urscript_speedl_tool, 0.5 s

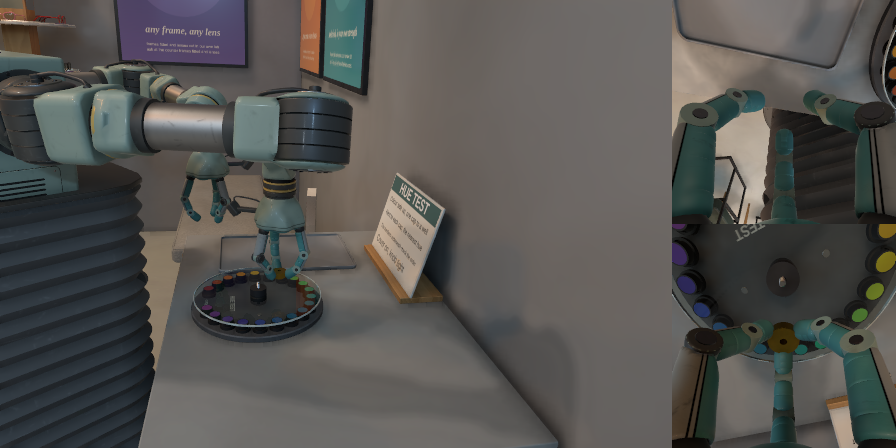R -90 405 881, 0 100 0, 67 0 75, 21, tips 0 -19 145, 16 9 146, -17 9 145. L -273 372 1099, 0 100 0, 80 0 -61, 39, tips 0 28 147, 24 -14 147, -24 -13 146. Base. Camera 491, 1 33 94, 100 -5 0

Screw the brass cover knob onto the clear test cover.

speedl(in_tool([0.048, -0.026, 0.008, 0.00, 0.00, -0.31]), a=5) # right
rq_move(244) # right
set_thumb([0.000, 0.000, 0.000]) # right
set_index([0.000, -0.002, -0.001]) # right
set_middle([0.000, 0.000, 0.000]) # right
speedl(in_tool([0.000, 0.000, 0.000, 0.00, 0.00, 0.00]), a=5) # left
rq_move(183) # left
set_thumb([0.000, 0.000, 0.000]) # left
set_index([0.000, 0.000, 0.000]) # left
set_middle([0.000, 0.000, 0.000]) # left
set_base([0.000, 0.000, 0.000])
